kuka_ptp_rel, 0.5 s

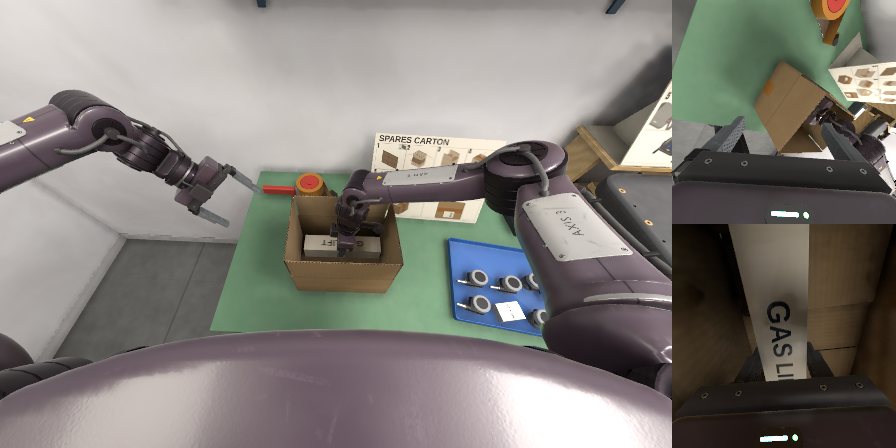R joints 81 14 -117 81 -53 -1 -111, 470 -15 815, 0 14 -99, -100 3 0, 55. L joints 104 71 -109 104 -63 33 -23, 463 240 1044, -2 -58 -82, 48 -72 50, 110. Torso joints 793. Base. Head 0 57. Camera 127 2 1490, 54 0 -84, 0 -100 0

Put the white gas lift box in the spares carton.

R: PTP_REL {A1 -1.36, A2 -0.88, A3 -0.67, A4 -2.14, A5 1.10, A6 0.18, A7 -1.07}
R: GRIP(66.9)
L: PTP_REL {A1 -0.05, A2 -0.20, A3 -0.02, A4 -0.25, A5 0.01, A6 0.08, A7 -0.03}
